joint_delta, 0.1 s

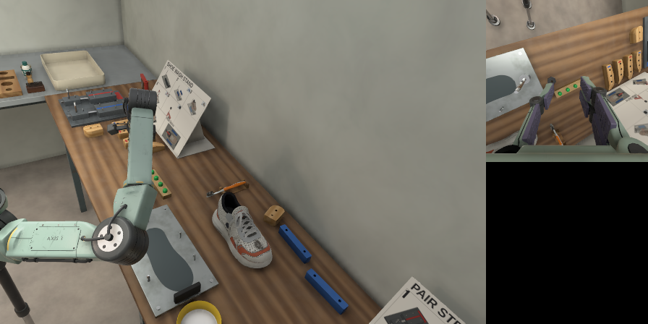R joints 22 102 -58 105 -59 97 -94, 541 294 237, -17 32 -93, -12 93 34, 46. Torso joints 605. Base. Camera 687 -596 916, 18 77 -61, 98 -13 13

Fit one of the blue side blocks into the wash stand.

R501500501501501500500500 B552467483
